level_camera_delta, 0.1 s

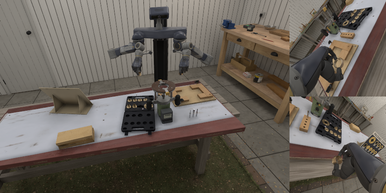R -87 655 1349, -1 100 -4, -28 -4 -96, 14, tips 17 26 107, 17 66 108, 7 45 63, -10 43 56, -22 41 51. L 271 654 1307, -1 100 -3, 37 4 93, 17, tips 16 -24 107, 17 -68 108, 6 -45 63, -10 -43 56, -22 -42 51. Base. Camera 774, -3 55 84, 100 6 0

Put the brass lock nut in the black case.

R501500500500500500486t500508496i502489495m500500500r500500500l500500500 L501500500500500500485t500492497i502509496m500500500r500501500l501500500 B528443531
